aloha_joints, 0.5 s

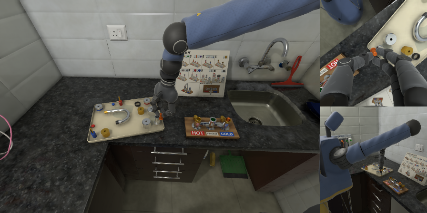R joints 118 32 -115 127 -62 12 140, 600 -71 122, 2 11 -99, 72 69 9, 0, tips 0 -11 176, 15 15 178, -15 7 176. Torso joints 659. Base. Head -6 44. Camera 138 -14 619, 71 -7 -70, -10 -99 0
[2.058, 0.561, -2.007, 2.220, -1.088, 0.201, 2.437, 0.00, 0.000, -0.011, 0.176, 0.015, 0.015, 0.178, -0.015, 0.007, 0.176, 0.659, 0.000, 0.000, 0.000, -0.102, 0.766]

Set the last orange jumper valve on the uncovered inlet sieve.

[2.167, 0.851, -2.089, 2.285, -1.151, 0.260, 2.216, 0.00, 0.000, -0.006, 0.175, 0.015, 0.009, 0.176, -0.015, 0.007, 0.176, 0.660, 0.000, 0.000, 0.000, -0.100, 0.766]
